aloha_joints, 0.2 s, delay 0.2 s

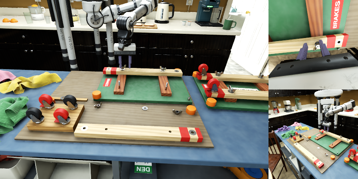R joints -71 106 93 135 80 78 -34, 577 19 896, -1 0 -100, -49 -87 0, 39. Torso joints 618. Base. Camera 1288 -400 1263, -70 47 -54, 55 83 2
[-1.235, 1.846, 1.615, 2.360, 1.400, 1.354, -0.585, 0.36, 0.618, 0.000, 0.000, 0.000]

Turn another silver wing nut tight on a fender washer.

[-1.352, 1.863, 1.600, 2.455, 1.405, 1.332, -0.714, 0.36, 0.618, 0.000, 0.000, 0.000]
